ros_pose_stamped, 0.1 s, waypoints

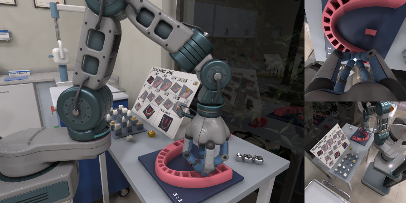R 477 -237 58, 0 0 -100, 82 -58 0, 7, tips 0 -13 156, 13 0 157, 0 13 157, -13 0 157. Base. Camera 142 -542 383, 46 83 -30, 87 -49 0
pose: {position: {x: 0.4774, y: -0.2366, z: 0.0581}, orientation: {x: 0.888, y: 0.461, z: 0.000, w: 0.002}}
gripper: {position: 0.0069}
thumb: {thumb_x: 0.0000, thumb_y: -0.0125, thumb_z: 0.1563}
index: {index_x: 0.0126, index_y: 0.0000, index_z: 0.1566}
middle: {middle_x: 0.0000, middle_y: 0.0133, middle_z: 0.1567}
ring: {ring_x: -0.0133, ring_y: 0.0000, ring_z: 0.1567}
base: {forward: 0.0000, left: 0.0000, turn_left: 0.000}

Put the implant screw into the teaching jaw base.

pose: {position: {x: 0.4772, y: -0.2366, z: 0.0562}, orientation: {x: 0.992, y: 0.130, z: 0.001, w: 0.000}}
gripper: {position: 0.0000}
thumb: {thumb_x: 0.0000, thumb_y: 0.0121, thumb_z: 0.1397}
index: {index_x: -0.0254, index_y: 0.0010, index_z: 0.1247}
middle: {middle_x: -0.0010, middle_y: -0.0256, middle_z: 0.1248}
ring: {ring_x: 0.0257, ring_y: 0.0010, ring_z: 0.1247}
